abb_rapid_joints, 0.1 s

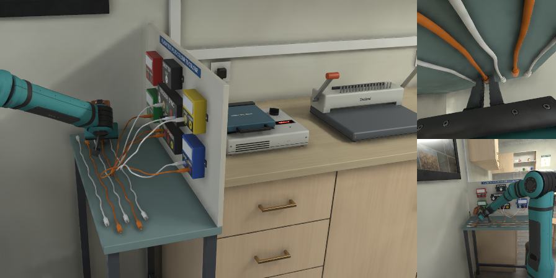R joints -3 -2 121 61 40 -89, 695 159 15, 49 59 -64, -77 64 0, 11. Base. Camera -421 -1255 797, 71 58 -40, 65 -76 3
MoveAbsJ [-3.0,-2.4,121.3,61.4,39.7,-89.4], vmax, fine, tool0;
g_MoveTo 10.7;
Set_base [0.0,0.0,0.0];

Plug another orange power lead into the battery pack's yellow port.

MoveAbsJ [-3.1,-2.6,120.8,60.5,39.9,-88.3], vmax, fine, tool0;
g_MoveTo 0.0;
Set_base [-0.1,0.0,0.0];
